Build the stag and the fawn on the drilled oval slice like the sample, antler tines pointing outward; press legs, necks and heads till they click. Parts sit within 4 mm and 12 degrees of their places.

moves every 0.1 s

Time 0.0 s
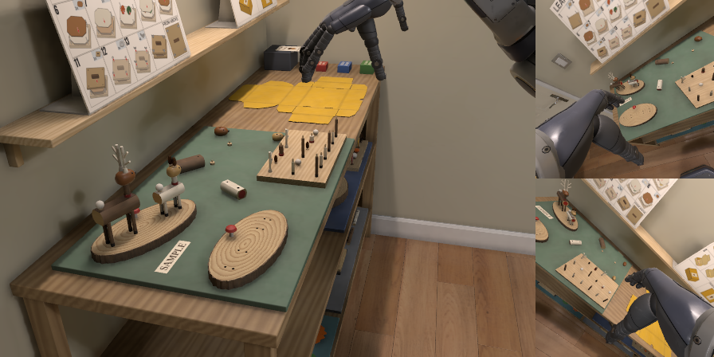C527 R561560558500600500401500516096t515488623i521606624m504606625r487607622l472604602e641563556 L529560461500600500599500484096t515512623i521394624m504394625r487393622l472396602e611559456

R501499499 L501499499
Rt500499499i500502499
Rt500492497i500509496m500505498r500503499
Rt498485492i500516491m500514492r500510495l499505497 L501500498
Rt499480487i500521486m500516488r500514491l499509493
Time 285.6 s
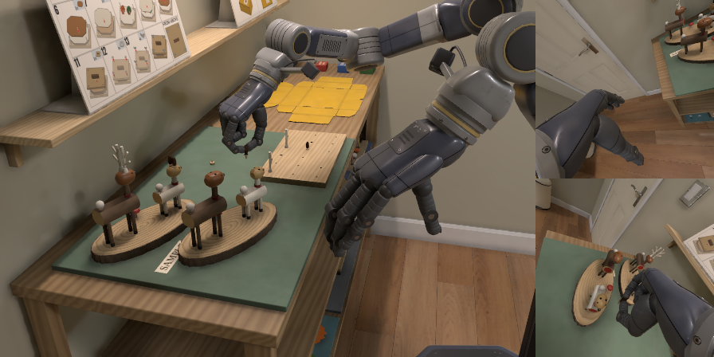C527 R484604483494600495421492439000t518536606i519555608m506545564r490542558l478541552e554575562 L531583377500600500599500513096t515512623i521394624m504394625r487393622l472396602e602589355

R505488496
R508491492
R509500491
R508508492
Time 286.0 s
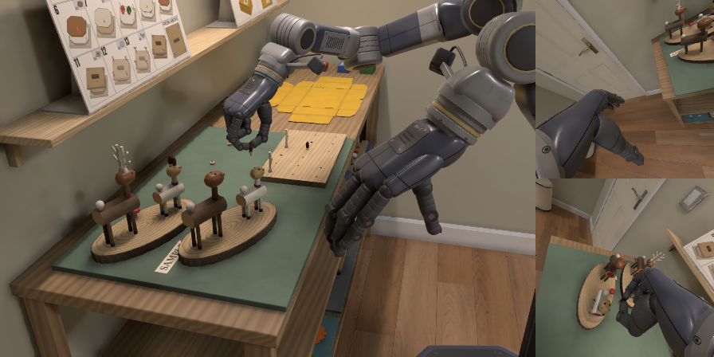C527 R487602479494600495421492439000t518536606i519555608m506545564r490542558l478541552e553574561 L531583377500600500599500513096t515512623i521394624m504394625r487393622l472396602e602589355

R505510496
R502508500
R501505501
hold
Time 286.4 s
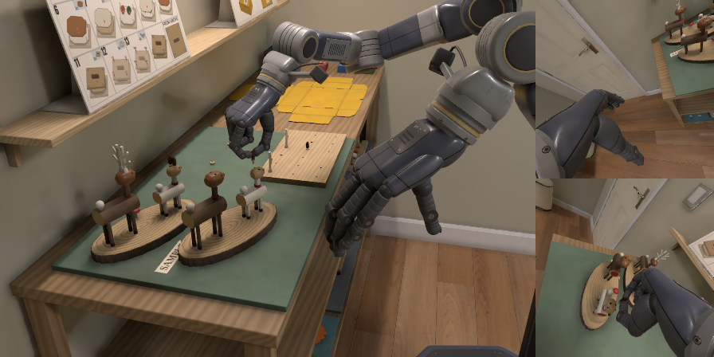C527 R488605478494600495421492439000t518536606i519555608m506545564r490542558l478541552e554576560 L531583377500600500599500513096t515512623i521394624m504394625r487393622l472396602e602589355

hold
hold
R503502501
R504504502
R503504502
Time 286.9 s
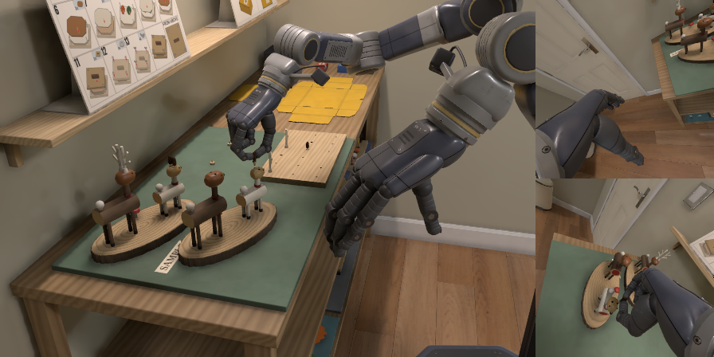C527 R489606479494600495421492439000t518536606i519555608m506545564r490542558l478541552e554577561 L531583377500600500599500513096t515512623i521394624m504394625r487393622l472396602e602589355

R500504501
R499503500
R500503500
R501503500e500499501
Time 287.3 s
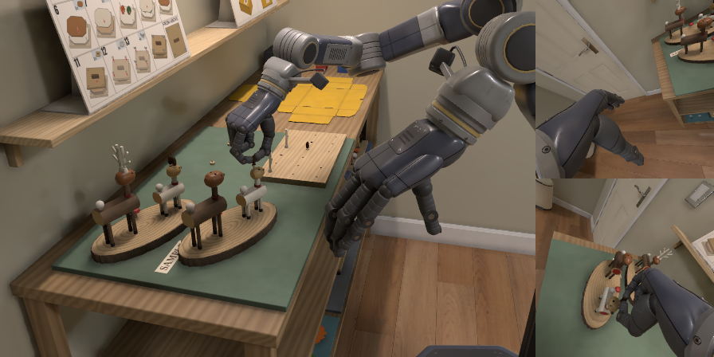C527 R488608479494600495421492439000t518536606i519555608m506545564r490542558l478541552e554578560 L531583377500600500599500513096t515512623i521394624m504394625r487393622l472396602e602589355

R501503500
R501501501
hold
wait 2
Rt500502499i500498499
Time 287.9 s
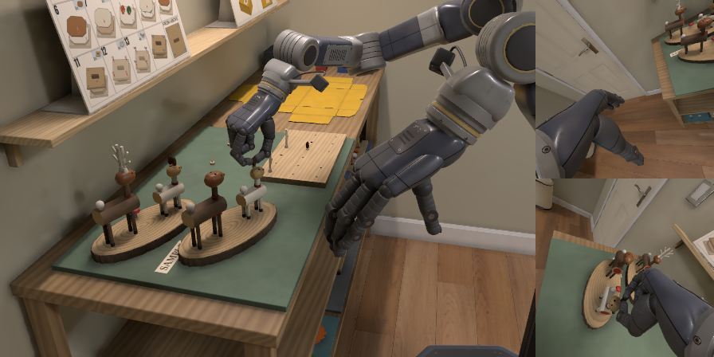C527 R488609479494600495421492439000t518536606i519555608m506545564r490542558l478541552e555577561 L531583377500600500599500513096t515512623i521394624m504394625r487393622l472396602e602589355

Rt499500500i500499500
Rt500498500i500502500
Rt500497500i500503500
Rt501496501i500504499
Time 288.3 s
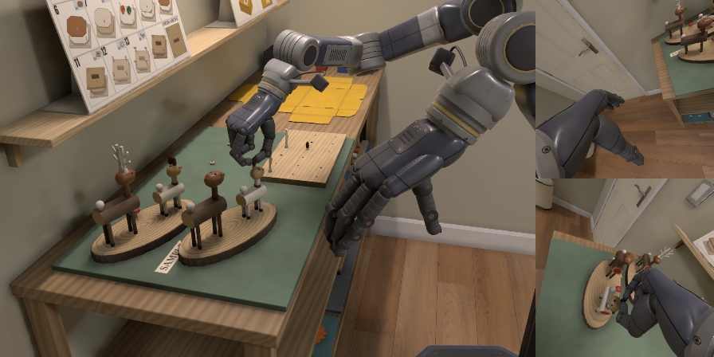C527 R488609479494600495421492439002t518534607i519557608m506545564r490542558l478541552e555577561 L531583377500600500599500513096t515512623i521394624m504394625r487393622l472396602e602589355

Rt501497500i500503500
Rt500499500i500503500m500499504r500498503l500499503
Ri499502500m500499507r500499505
Ri499502500m500499507
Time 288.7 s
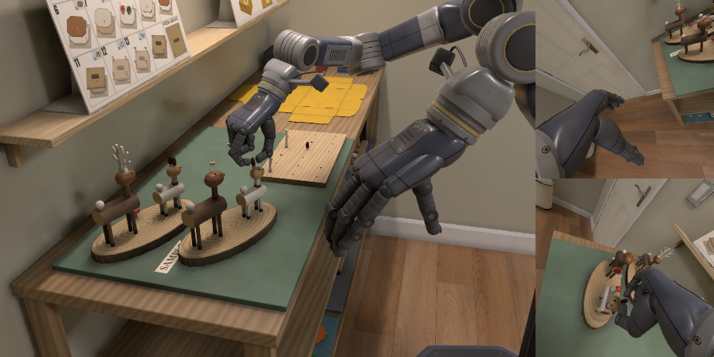C527 R488609479494600495421492439005t519532607i519561608m507544568r490541560l478540554e555577561 L531583377500600500599500513096t515512623i521394624m504394625r487393622l472396602e602589355

Rm500500505r500500504l501498503
R501496500t499500500r500500502l501498503
R501490500m500500502r500500502
R503485504r500500502l500500502
